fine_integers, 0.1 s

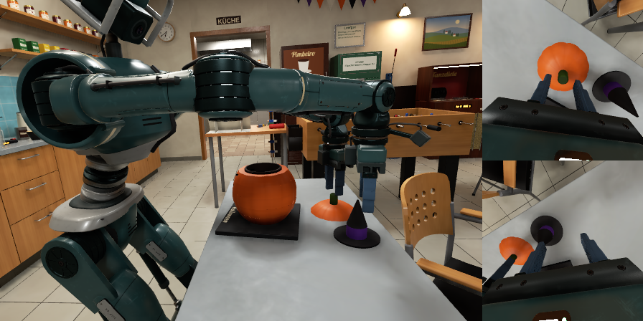R 610 -152 121, 0 2 -100, -25 -97 -1, 68. L 594 52 72, 0 0 -100, 27 -96 0, 43. Base. Camera 410 -699 350, -10 97 -24, 99 9 -6
61013,-15154,12134,-31015,3928,34,6767,59390,5154,7169,-31095,-4241,33,4343,0,0,0

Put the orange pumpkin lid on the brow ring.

61016,-15147,12135,-31007,3948,40,6767,59275,5069,5069,-31096,-4229,9,4343,-11,1,0
